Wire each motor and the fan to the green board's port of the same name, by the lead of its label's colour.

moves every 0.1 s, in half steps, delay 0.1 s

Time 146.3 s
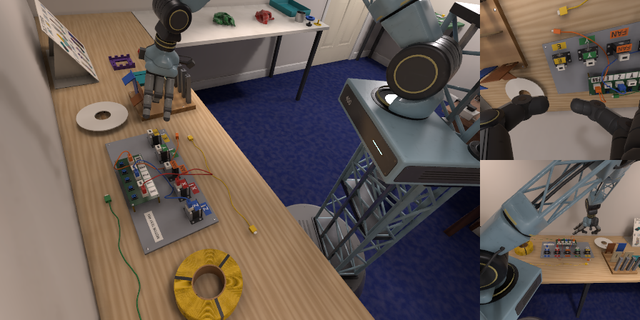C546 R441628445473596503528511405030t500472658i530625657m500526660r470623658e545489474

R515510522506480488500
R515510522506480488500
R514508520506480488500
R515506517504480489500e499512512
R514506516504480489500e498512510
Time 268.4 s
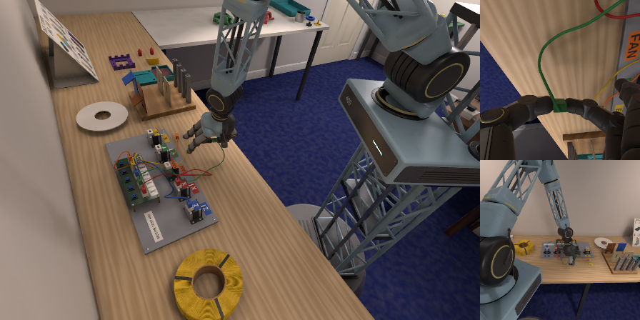C546 R495672438489594532405499469012t500479658i530595676m500515660r470601674e520497383

R516564501509476505500
R509542500504488503500
R505534502
R502530499i500495503
hold
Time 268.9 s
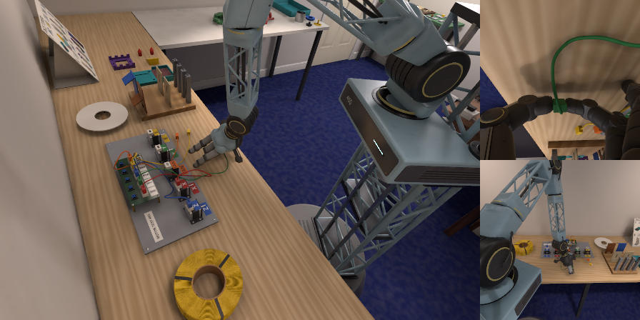C546 R499684439475591534413494451012t500479658i530603672m500515660r470601674e512508393

hold
hold
Rt500504498i500495503m500493497r500505497
Rt500502499i500498501m500498499r500502499
Rt500499500i500499500m500500501r500501500
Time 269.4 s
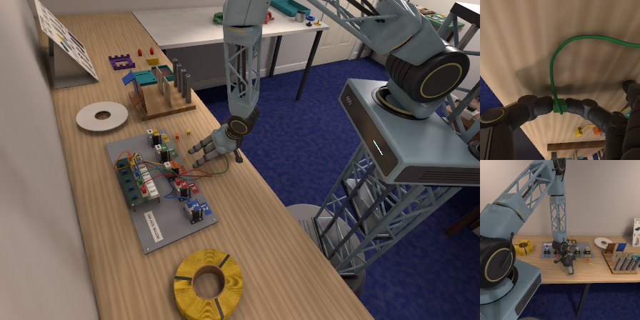C546 R499685439474591532413492451013t500479659i530604671m500515660r470601674e512508396

Ri500499500m500501500r500499500
Rt500499500
Rt500499500i500498502m500501499r500498501
Rt500497499i500498502m500504499r500502499
Rt500493499i500501500m500508499r500509495
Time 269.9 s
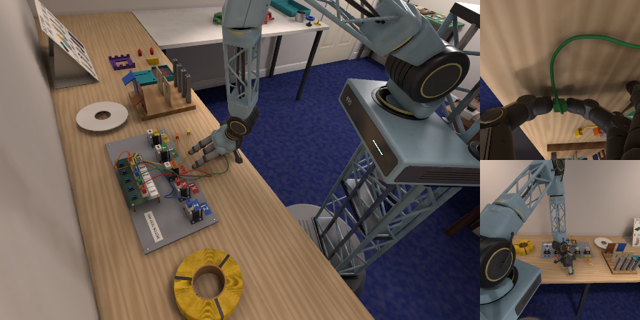C546 R499686439475591533413493451016t500478659i530608668m500518661r470601674e511509395

R500514500510500489500t500493499i500509494m500508500r500515490
Rt500496500i500510494r500512492
Rt500499500i500509494m500502500r500513490
Ri500509492
Ri500506494r500509492
